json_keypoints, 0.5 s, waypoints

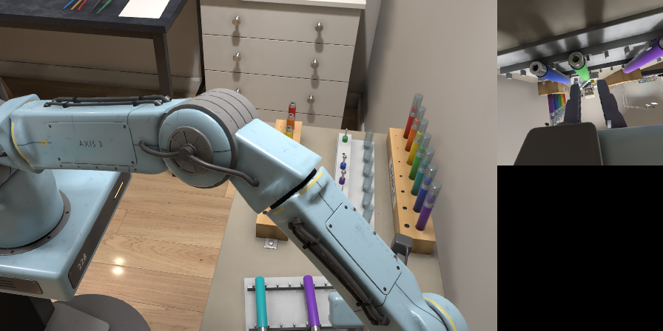R 674 -75 53, -13 69 -71, -98 -18 0, 24. Camera 546 -500 684, -11 74 -67, 99 15 1
{"arm": {"points": [689.6, -158.4, 137.9, 695.4, -71.2, 52.8, 652.5, -79.0, 53.0]}}

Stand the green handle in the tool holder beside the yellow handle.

{"arm": {"points": [690.8, -157.1, 108.6, 696.7, -70.0, 23.5, 653.8, -77.9, 23.6]}}
